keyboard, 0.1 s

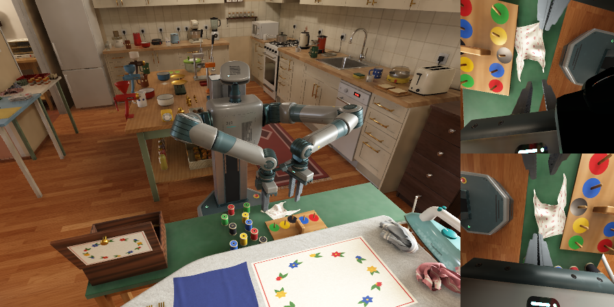R 132 813 818, 0 100 0, 25 0 -97, 2. L 272 795 867, -1 100 1, -57 -1 82, 26. Base. Camera 1633, -2 54 84, 100 3 0

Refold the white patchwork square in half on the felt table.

R> f1 w1 x2
